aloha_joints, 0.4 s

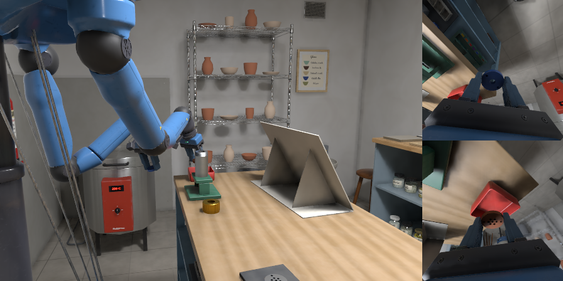R joints -33 40 66 -10 -82 22, 662 118 99, 44 8 -90, -19 98 0, 46. L joints -5 2 125 0 -111 17, 467 184 88, 28 -2 -96, -20 98 -8, 46. Torso joints 686. Base. Camera -271 -897 414, 70 70 -17, 70 -71 -1
[-0.080, 0.036, 2.187, 0.002, -1.934, 0.292, 0.49, -0.577, 0.704, 1.146, -0.172, -1.424, 0.376, 0.49, 0.686, 0.000, 0.000, 0.000]

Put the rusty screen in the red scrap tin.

[-0.081, 0.034, 2.189, 0.001, -1.935, 0.292, 0.39, -0.563, 0.847, 0.768, -0.183, -1.190, 0.422, 0.39, 0.686, 0.000, 0.000, 0.000]
